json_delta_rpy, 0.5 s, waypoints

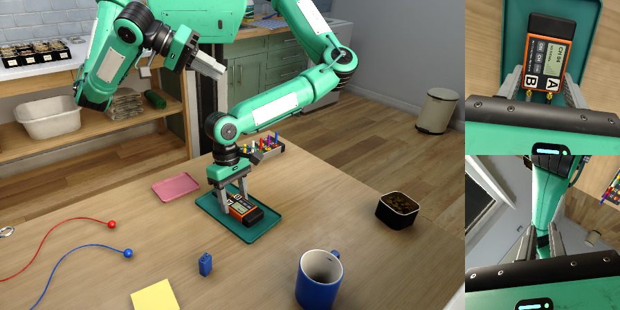R 515 81 1142, 1 87 -50, -57 -40 -71, 19. L 615 124 824, 18 15 -97, 69 -72 1, 59. Camera 1234 121 1372, -84 0 -54, -1 100 1

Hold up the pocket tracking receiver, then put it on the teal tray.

{"right": {"position": {"x": 0.0, "y": 0.1, "z": 0.0}, "rotation": {"roll": -0.1, "pitch": 0.0, "yaw": 0.0}}, "left": {"position": {"x": 0.0, "y": 0.5, "z": 5.9}, "grip": 0.71}}
